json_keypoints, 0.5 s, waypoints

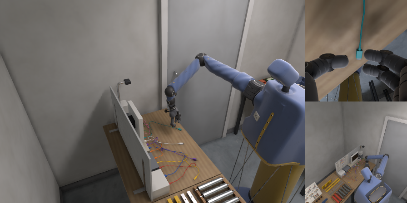R 563 -544 74, -20 6 -98, -61 -79 8, 27, tips 0 -25 158, 15 24 160, -15 24 160. Base. Camera 1003 972 1389, -12 -82 -56, -99 17 -3
{"arm": {"points": [586.7, -550.6, 191.3, 577.3, -525.2, 72.1, 548.9, -562.2, 75.7], "thumb": [0.0, -25.5, 158.1], "index": [15.2, 23.7, 160.0], "middle": [-15.2, 23.8, 159.8]}, "base": [0.0, 0.0, 0.000]}

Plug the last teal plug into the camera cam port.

{"arm": {"points": [563.4, -547.3, 191.1, 550.2, -522.0, 72.2, 526.4, -562.0, 75.5], "thumb": [0.0, -25.8, 158.3], "index": [15.2, 23.6, 159.9], "middle": [-15.2, 23.7, 159.9]}}
